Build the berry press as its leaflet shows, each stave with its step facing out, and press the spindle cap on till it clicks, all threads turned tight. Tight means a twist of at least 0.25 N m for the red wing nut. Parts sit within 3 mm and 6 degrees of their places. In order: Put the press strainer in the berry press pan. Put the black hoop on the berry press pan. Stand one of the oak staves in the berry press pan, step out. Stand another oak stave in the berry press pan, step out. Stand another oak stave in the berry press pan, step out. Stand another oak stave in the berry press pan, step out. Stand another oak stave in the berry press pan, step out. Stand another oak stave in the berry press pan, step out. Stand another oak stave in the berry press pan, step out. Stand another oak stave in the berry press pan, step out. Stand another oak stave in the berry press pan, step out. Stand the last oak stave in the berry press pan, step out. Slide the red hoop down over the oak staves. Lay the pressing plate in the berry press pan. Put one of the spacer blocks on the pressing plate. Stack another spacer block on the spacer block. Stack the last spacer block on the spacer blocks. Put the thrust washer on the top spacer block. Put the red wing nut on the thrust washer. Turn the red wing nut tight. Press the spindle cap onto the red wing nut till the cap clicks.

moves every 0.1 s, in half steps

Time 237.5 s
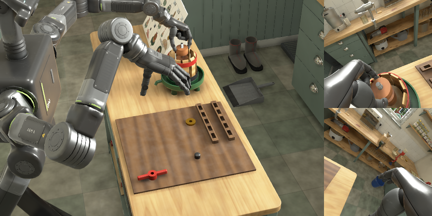C538 R493717538507600494600493505096t515488623i521606624m504606625r487607622l472604602e435715481 L510797722508596475405500469029t514484624i515425625m506455563r490457556l478458550e404745729

L499510498
L499508498
L499508498e503494501
L498508497
L497508499
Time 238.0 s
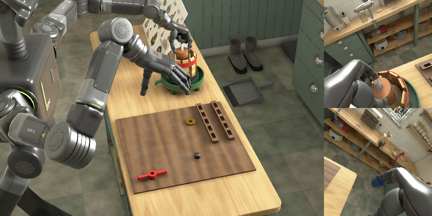C538 R492717538507600494600493505096t515488623i521606624m504606625r487607622l472604602e435715481 L510800722508596475405500469029t514484624i515425625m506455563r490457556l478458550e404745728

L497510499
L499508498
L498504497
hold
hold
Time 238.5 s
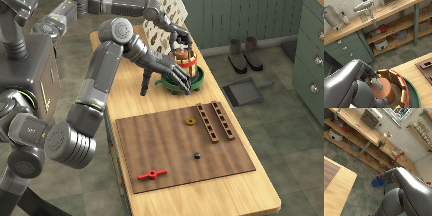C538 R492717538507600494600493505096t515488623i521606624m504606625r487607622l472604602e435715481 L509802722508596475405500469029t514484624i515425625m506455563r490457556l478458550e404745728

hold
Lt501492499i501507499
Lt500501500i500501500
Li500499500
Lt500502500i500499500
Lt500502500i500498500
Lt500503500i500498500
Lt500503500i500495500m500501504r500500503l500502503
Li500496500m500501506r500501504l500501503
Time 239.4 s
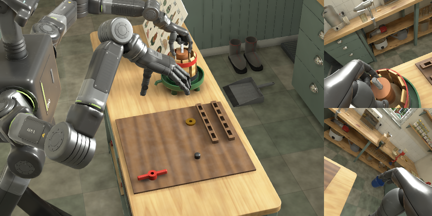C538 R492717538507600494600493505096t515488623i521606624m504606625r487607622l472604602e435715481 L509802722508596475405500469036t514488624i515419625m506456565r490458557l478459552e404745728

Lm500500506r500502507l501502506
Lt501500500m500500506l501501503
L499486498m500500505r500499503
L499466498m500501504r500500502l500500502
L499450498r500500502
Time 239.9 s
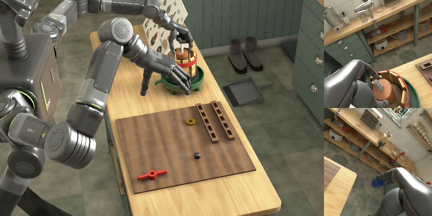C538 R493717538507600494600493505096t515488623i521606624m504606625r487607622l472604602e435715481 L510799722508596475405500469037t515489624i515418625m506457574r490459564l478460557e404745728

L499446498r500501503
L499460498l500500502
L499476498
Ll501500501
hold
hold
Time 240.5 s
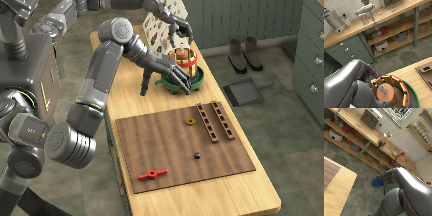C538 R493717538507600494600493505096t515488623i521606624m504606625r487607622l472604602e435715481 L510792722508596475405500469036t515489624i515418625m506457574r490460566l479460559e404744729

Lt500501500i500499500
Lt500506501i500493501
Lt500514501i500485501
Lt500519499i500481498
Lt500517498i501485497
hold
